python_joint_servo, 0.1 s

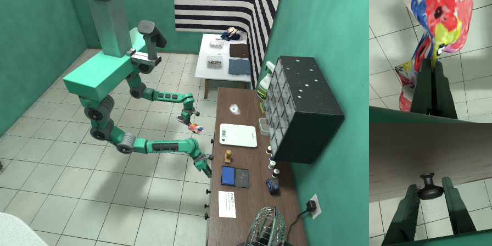R joints -17 -12 42 69 141 77 158, 580 -123 652, 60 -9 -79, 24 -92 29, 34. L joints 7 -60 59 96 142 115 119, 269 270 611, 0 0 -100, -26 -97 0, 3. Torso joints 124. Base. Camera 724 -813 1820, -29 64 -72, 92 39 -2
right.servo_j([-0.302, -0.215, 0.728, 1.205, 2.466, 1.338, 2.764])
right.gripper.move(0.034)
left.servo_j([0.126, -1.048, 1.021, 1.669, 2.471, 2.015, 2.083])
left.gripper.move(0.003)
torso.move(0.124)
base.move(0.000, 0.000, 0.000)

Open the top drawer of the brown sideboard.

right.servo_j([-0.304, -0.224, 0.732, 1.214, 2.465, 1.343, 2.763])
right.gripper.move(0.000)
left.servo_j([0.132, -1.059, 1.029, 1.690, 2.469, 2.032, 2.055])
left.gripper.move(0.005)
